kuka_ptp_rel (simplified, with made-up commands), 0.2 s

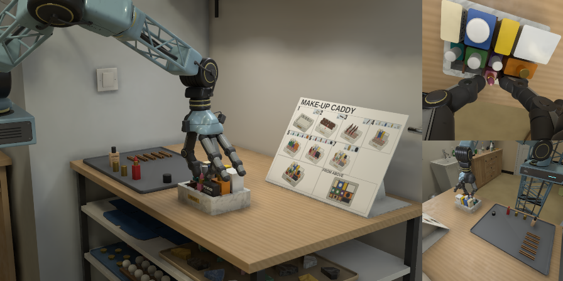R joints 80 63 68 112 -73 63 96, 576 -345 105, 0 -5 -100, 29 -96 5, 21, tips 0 -24 176, 30 119 162, 0 21 178, -30 116 164. Torso joints 532. Camera -156 -1680 544, 48 85 -22, 87 -50 -1

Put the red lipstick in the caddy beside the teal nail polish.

GRIP(21.6)
SET_index({index_x 0.0, index_y 1.5, index_z -1.0})
SET_ring({ring_x 0.0, ring_y 2.4, ring_z -2.0})
